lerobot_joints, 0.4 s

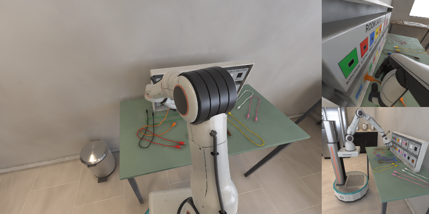R joints -15 22 109 -72 52 137, 700 32 92, 46 12 -88, 12 -99 -7, 8, tips 24 46 154, 25 88 157, 9 61 103, -14 57 88, -30 55 82. Torso joints 461. Base. Camera 24 149 731, 71 -7 -70, -10 -100 0
{"j1.pos": -15.1, "j2.pos": 22.2, "j3.pos": 109.0, "j4.pos": -72.3, "j5.pos": 52.1, "j6.pos": 136.7, "grip.pos": 6, "thumb_x.pos": 23.8, "thumb_y.pos": 45.8, "thumb_z.pos": 154.2, "index_x.pos": 24.9, "index_y.pos": 88.0, "index_z.pos": 156.5, "middle_x.pos": 9.2, "middle_y.pos": 61.4, "middle_z.pos": 103.2, "ring_x.pos": -13.8, "ring_y.pos": 57.2, "ring_z.pos": 88.3, "little_x.pos": -30.2, "little_y.pos": 55.1, "little_z.pos": 81.6, "t1.pos": 460.9, "forward.pos": 0.0, "left.pos": 0.0, "turn_left.pos": 0.0}

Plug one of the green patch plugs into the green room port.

{"j1.pos": -16.1, "j2.pos": 12.7, "j3.pos": 119.7, "j4.pos": -73.0, "j5.pos": 52.2, "j6.pos": 138.6, "grip.pos": 9, "thumb_x.pos": 24.3, "thumb_y.pos": 42.6, "thumb_z.pos": 154.9, "index_x.pos": 24.9, "index_y.pos": 90.6, "index_z.pos": 156.8, "middle_x.pos": 9.2, "middle_y.pos": 62.1, "middle_z.pos": 105.4, "ring_x.pos": -13.8, "ring_y.pos": 57.3, "ring_z.pos": 93.4, "little_x.pos": -30.0, "little_y.pos": 55.4, "little_z.pos": 83.9, "t1.pos": 460.9, "forward.pos": 0.1, "left.pos": 0.1, "turn_left.pos": 0.0}
